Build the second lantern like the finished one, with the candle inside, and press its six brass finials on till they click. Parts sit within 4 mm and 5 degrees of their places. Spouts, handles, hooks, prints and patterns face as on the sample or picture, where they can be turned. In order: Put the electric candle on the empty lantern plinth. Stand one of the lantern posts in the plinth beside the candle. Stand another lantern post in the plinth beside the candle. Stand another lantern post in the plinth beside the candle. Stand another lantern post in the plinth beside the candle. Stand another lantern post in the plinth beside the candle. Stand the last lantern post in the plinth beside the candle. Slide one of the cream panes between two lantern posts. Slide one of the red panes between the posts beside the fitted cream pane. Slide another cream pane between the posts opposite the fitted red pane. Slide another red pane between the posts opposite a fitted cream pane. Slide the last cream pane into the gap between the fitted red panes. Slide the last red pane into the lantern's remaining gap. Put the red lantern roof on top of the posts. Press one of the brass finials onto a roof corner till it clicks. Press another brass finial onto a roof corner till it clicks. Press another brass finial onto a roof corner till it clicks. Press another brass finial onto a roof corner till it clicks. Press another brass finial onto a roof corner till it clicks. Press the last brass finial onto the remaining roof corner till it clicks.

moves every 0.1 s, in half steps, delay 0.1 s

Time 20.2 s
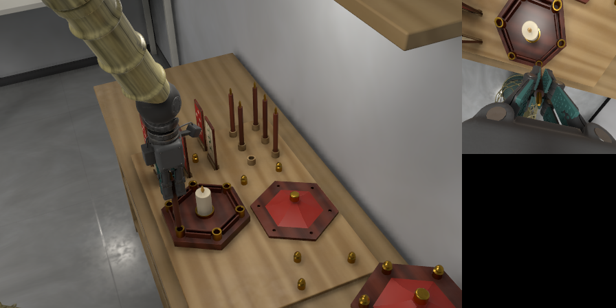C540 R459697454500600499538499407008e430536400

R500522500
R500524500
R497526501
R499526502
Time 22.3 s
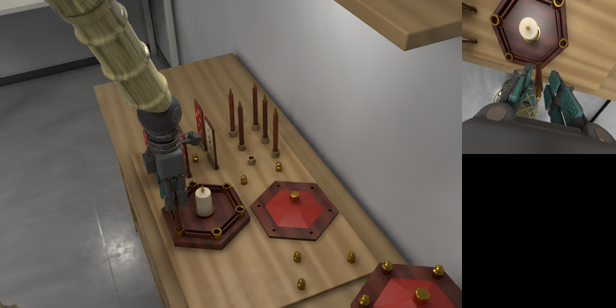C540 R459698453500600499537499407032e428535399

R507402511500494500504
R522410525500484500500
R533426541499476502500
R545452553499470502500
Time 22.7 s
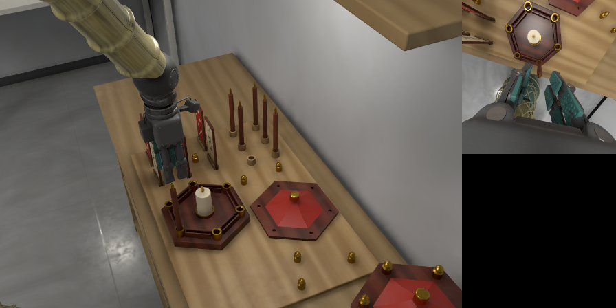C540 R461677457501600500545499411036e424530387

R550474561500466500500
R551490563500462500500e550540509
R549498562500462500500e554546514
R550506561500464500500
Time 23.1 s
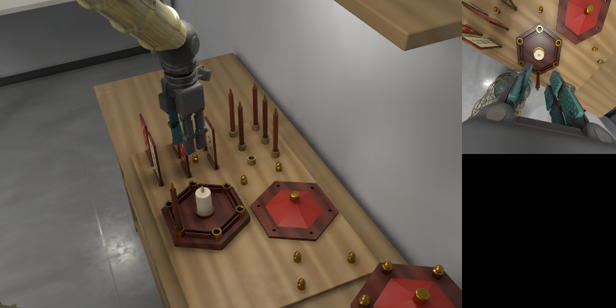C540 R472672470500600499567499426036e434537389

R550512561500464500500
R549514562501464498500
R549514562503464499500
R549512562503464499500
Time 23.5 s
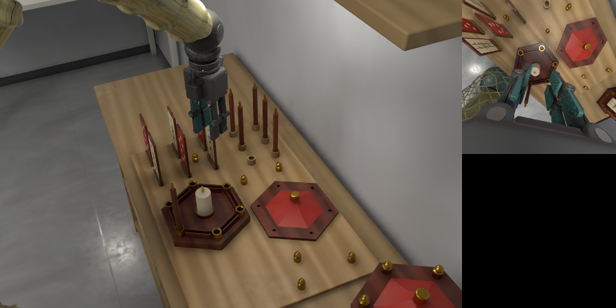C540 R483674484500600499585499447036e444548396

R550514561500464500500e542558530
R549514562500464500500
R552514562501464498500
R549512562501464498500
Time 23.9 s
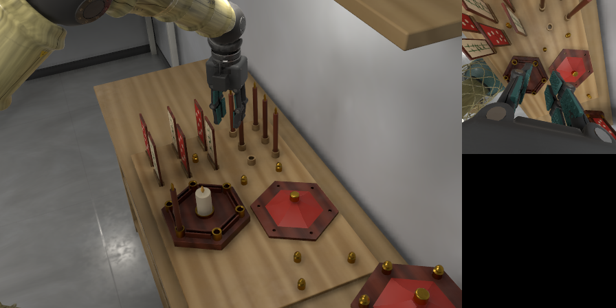C540 R494677498499600499596500472036e452561404

R547512561503464499500
R550514561503464499500
R550514561501464498500e524564545
R549514562501462498500
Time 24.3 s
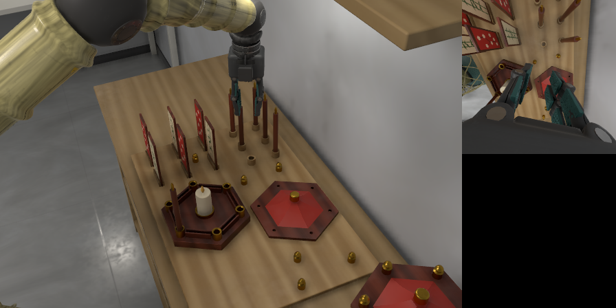C540 R504680511500600500600500499036e458574414

R549514562501464498500
R549516562501464498500
R545520560501466498500
R538526546501472498500
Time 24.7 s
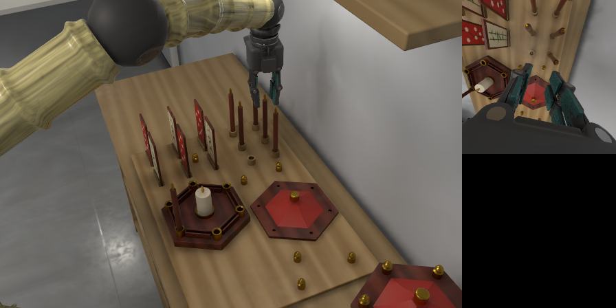C540 R515683525499600499596501527036e460589426

R525530532501480498500
R511526516
R501520505
R500512500
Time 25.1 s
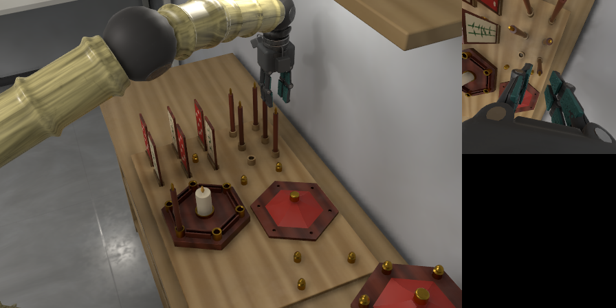C540 R520689531500600500593500538036e460597432

hold
R500500500
hold
hold
R498510499500500500490
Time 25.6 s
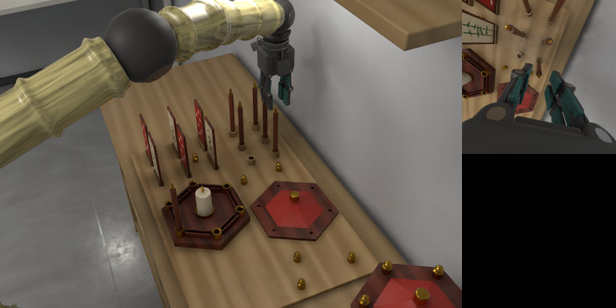C540 R520690531500600500593500538036e460597432

R498524499
R501544498e511528502
R500558500500498500500
R500566500
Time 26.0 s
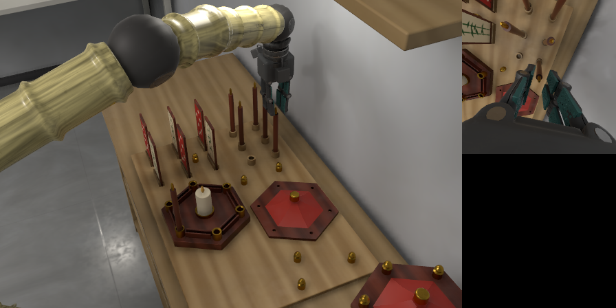C540 R520699530500600500592500538026e462602432

R500558500
R498544499
R498526499
R498514499
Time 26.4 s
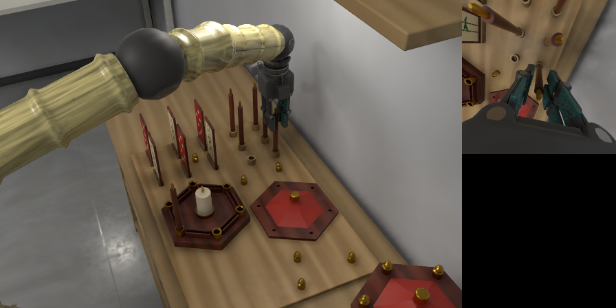C540 R520709530500600500592500538026e463607434

R499506502
R499502502
hold
R500498500500500500474
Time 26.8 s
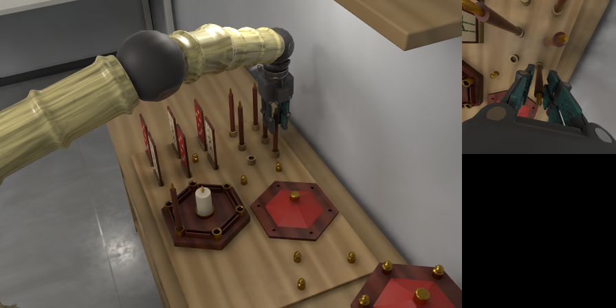C540 R520710530500600500592500538026e463608434

R500498500
hold
hold
hold
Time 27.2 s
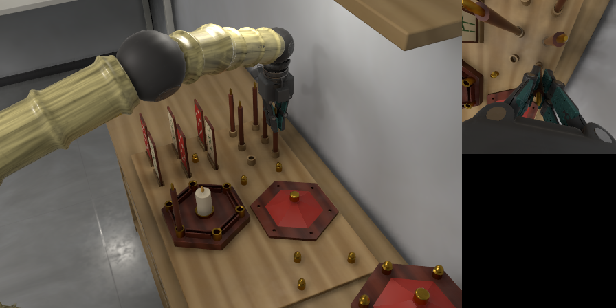C540 R520710530500600500592500538008e463608434

R500490500
R498474499
R497452498
R495434492
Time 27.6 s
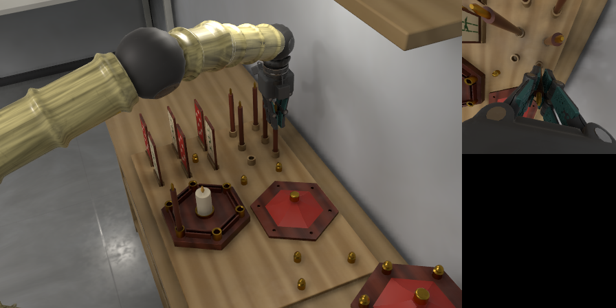C540 R520705530500600500592500539008e462604433

R487428476e502446466
R478436456e505436445
R466454433e507428427
R457470416e505428414
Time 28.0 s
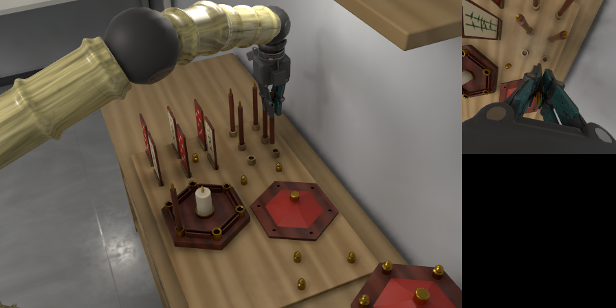C540 R515691521501600500592499538008e463590421

R453482408e503434410
R452488405e500440411
R452492405e499448413
R452492405e496452414
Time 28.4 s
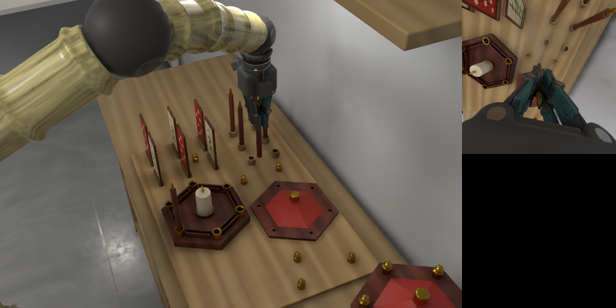C540 R505688501501600500592499539008e463576402

R450492404e491454415
R450492404e488458416
R450492404e486464415
R452492405e484466415
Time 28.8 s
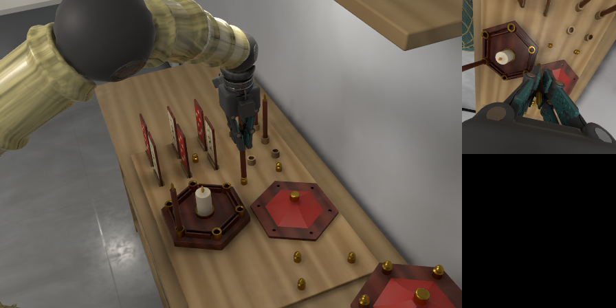C540 R495687480501600500592499538008e460566383

R452496405e482470417
R452500405e481474419
R455506412e483480427
R461514422e486488438
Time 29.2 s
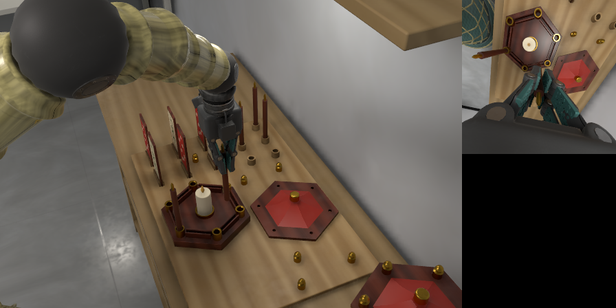C540 R485687460501600500592499538008e456560365

R471526443
R482534464
R493530484
R498522496
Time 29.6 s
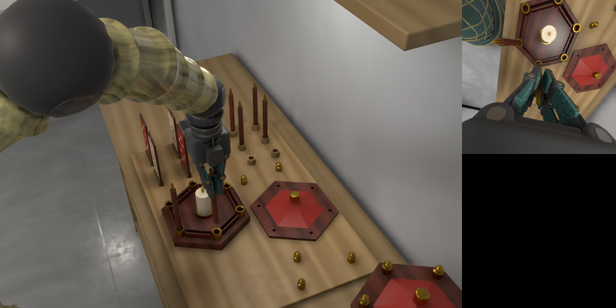C540 R481693451500600500592500538008e456561360

R499512502
hold
hold
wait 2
R500504500
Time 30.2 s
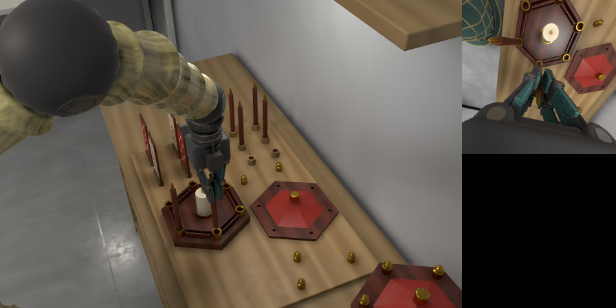C540 R481694451500600500592500538008e456561361

R500510500
R500514500
R500516500
R500520500
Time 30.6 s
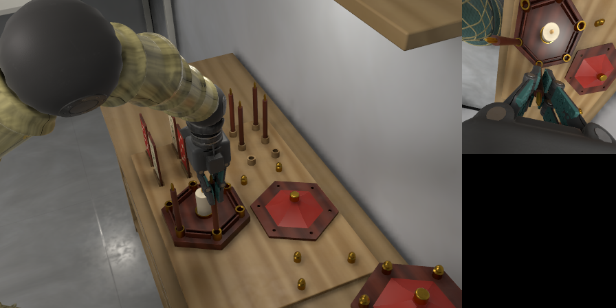C540 R481697451500600500592500538008e457562362

R500522500
R499524502e512516507
R497526501e512516507
R500526500
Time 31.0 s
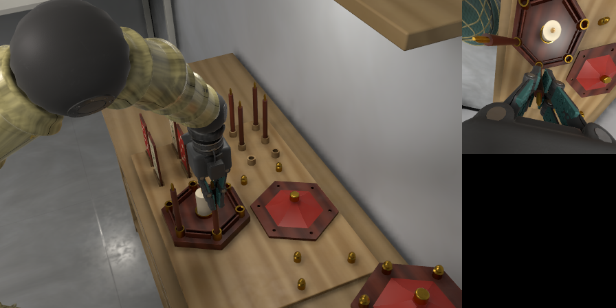C540 R481701451500600499592500538008e459564364

R500524500
R500518500
R498512499
hold
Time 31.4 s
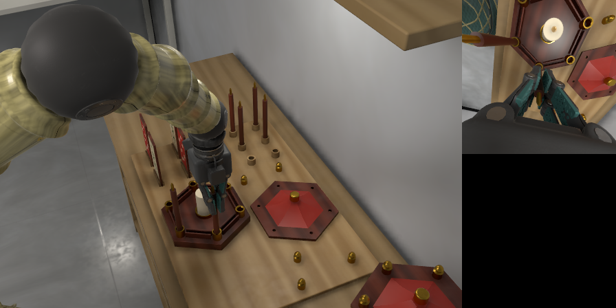C540 R481704451500600499592500538008e460565365

hold
hold
R500510500499500502524
hold
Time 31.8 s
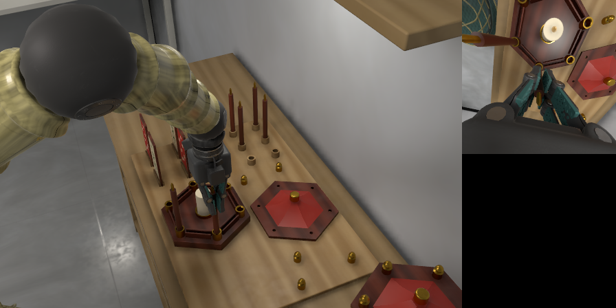C540 R481704451500600500592500538008e460565365

hold
hold
hold
hold
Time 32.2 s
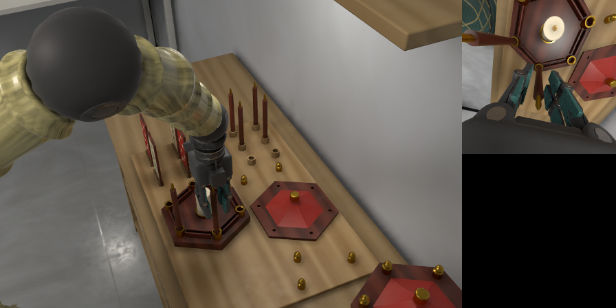C540 R481706451500600499592500538032e460566365

R499494502
R500484500
R498462499
R497440501
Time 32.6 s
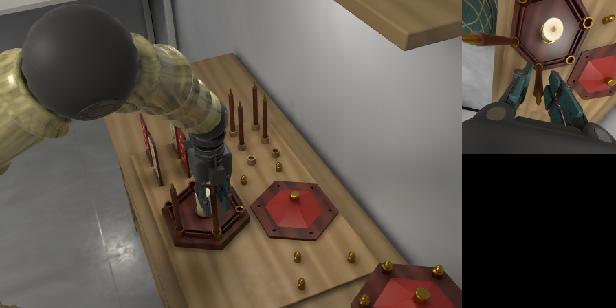C540 R481702451500600499592500538032e459564363

R500420504e476472467
R502404508e473470463
R504404521500502500504e475470480
R506414541
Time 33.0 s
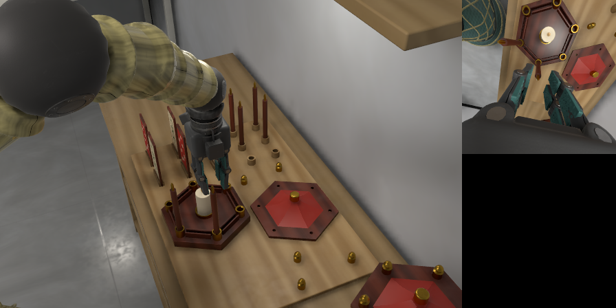C540 R481682452500600500593500538032e453557357

R512434566
R515456586
R517478599
R518494605e515516591
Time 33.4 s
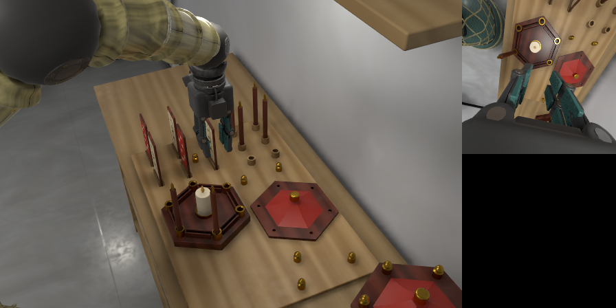C540 R484672470500600499593501538036e452555370

R518506605e517526592
R518514605e515528595
R520516606e512530596
R518514605e509532594
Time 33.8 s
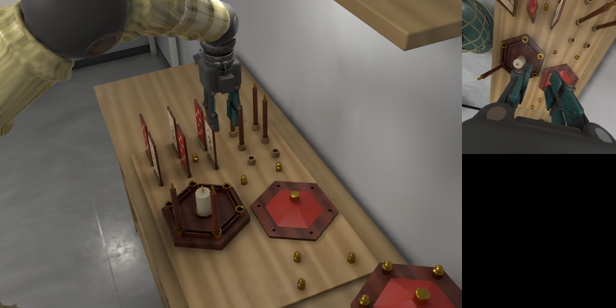C540 R488674493499600499593501538036e456561391

R518516605e505538592
R520516603e502542593
R520518603e500546593
R520518603e497550594
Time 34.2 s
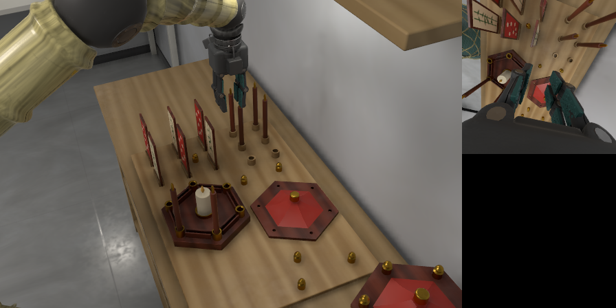C540 R492677515499600499593501538036e456570412

R518524602e495554590
R517530595e494560587
R516538578e494558571
R510544553
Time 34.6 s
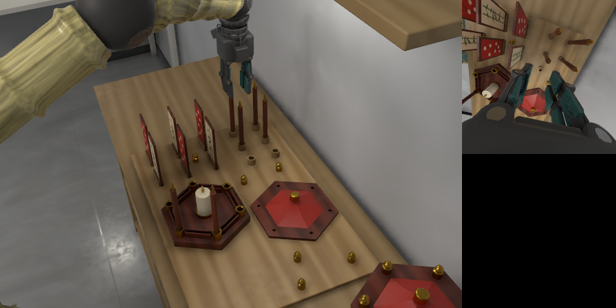C540 R495683536499600499593501538036e455583431

R507540527502500497500
R504530509
R500518500
hold
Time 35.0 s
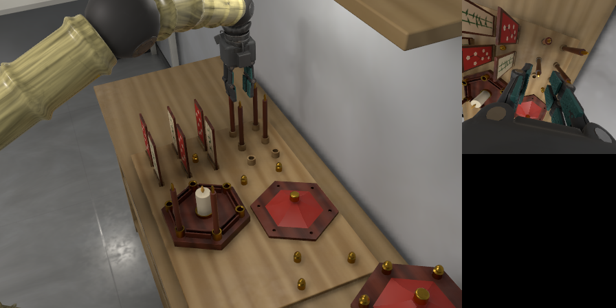C540 R496690539500600500593500538036e455588435

R500502500
hold
hold
hold
R500510500500500500490
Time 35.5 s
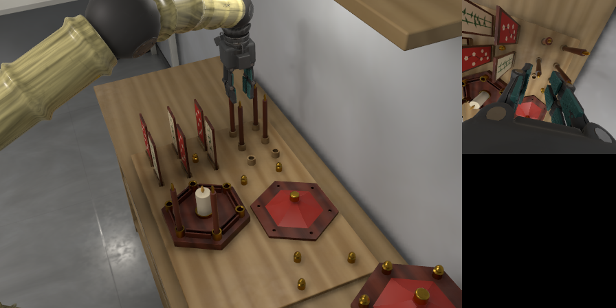C540 R496690540500600500593500538036e455588435

R498524499
R497546501
R500560500
R500564500
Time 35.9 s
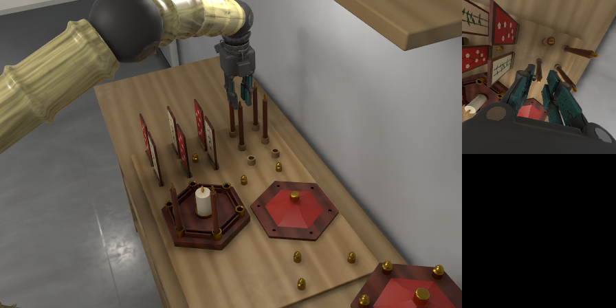C540 R496699540500600500593500538026e455592437

R500558500e510536506
R498542499
R498528499
R500512500
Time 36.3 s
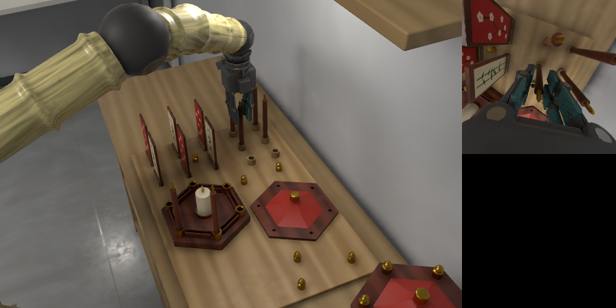C540 R496709539500600500593500538026e457598439

R500506500
hold
R500500500500498500474
hold
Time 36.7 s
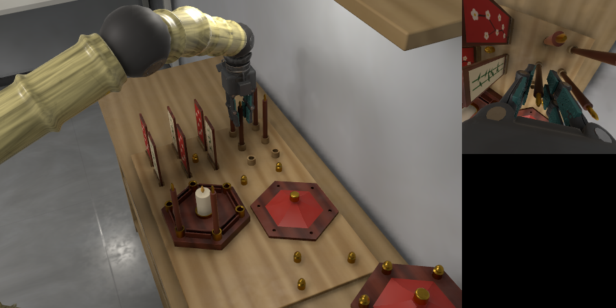C540 R496710539500600500592500538023e457599439

hold
hold
R498498499
R498488499
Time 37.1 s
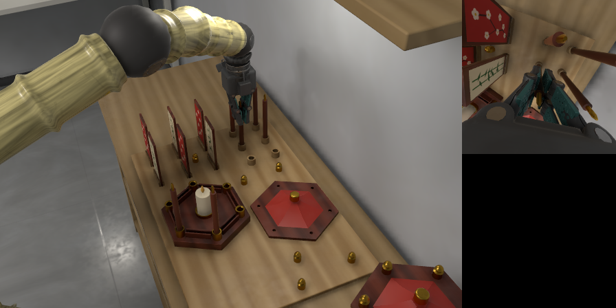C540 R496710539500600500592500539008e457599439

R500472500
R499450497
R496432491
R488428469
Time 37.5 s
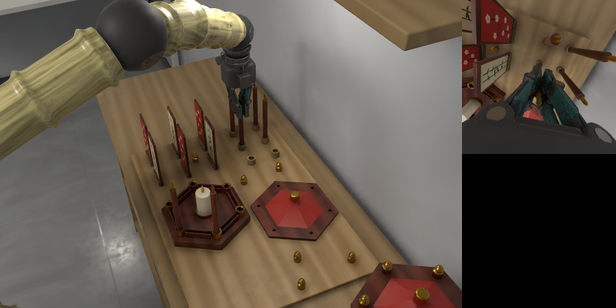C540 R496700538500600500592500539008e456592436

R481436446
R472454422e509436428
R464472408e510438415
R456484403e504440416
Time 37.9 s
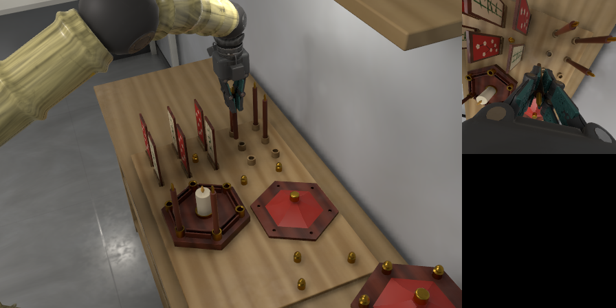C540 R490690523501600500592499539008e457577421

R450488402e498442419
R443490405e493446423
R438490409
R433492413
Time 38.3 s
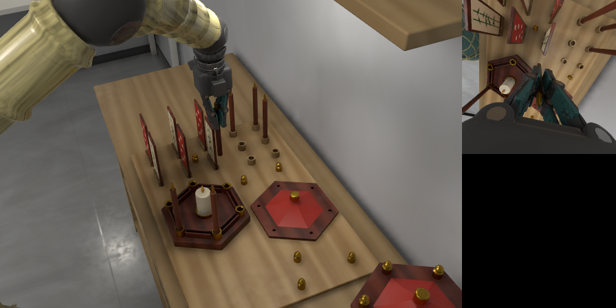C540 R479688502501600500592499539008e455564404

R429492417
R425494419e480456441
R422496425e480462448
R424504433e477466460
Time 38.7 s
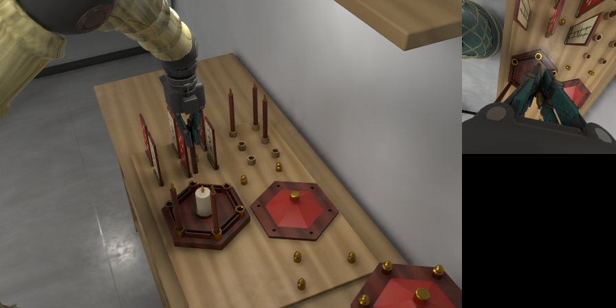C540 R463686484501600500592499539008e450554391

R426514444
R442526460
R463532476
R483532490
